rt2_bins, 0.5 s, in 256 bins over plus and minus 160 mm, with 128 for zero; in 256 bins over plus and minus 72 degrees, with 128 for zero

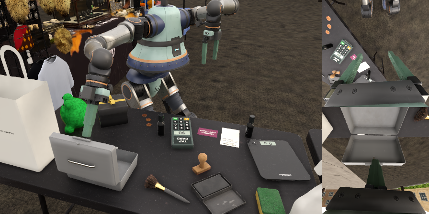R 443 -768 210, 25 -52 -82, 93 37 5, 0. L 404 -71 259, 0 0 -100, 0 100 0, 80. Camera 1018 -1052 645, -60 63 -50, 72 69 0

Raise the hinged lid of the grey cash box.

0 131 123 127 128 128 128 185 128 128 128 128 128 128 0
